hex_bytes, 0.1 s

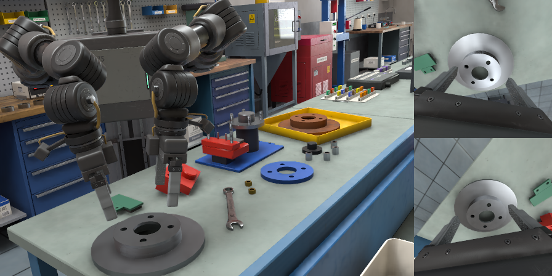R -224 341 753, 16 98 6, -31 -1 95, 110. L -110 339 788, -16 98 -5, 31 0 -95, 110. Base. Camera 459, -2 29 96, 100 7 0

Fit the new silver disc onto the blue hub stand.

80480188E7F78027DB01082D7F188E7FC7FD7EE00F800800800
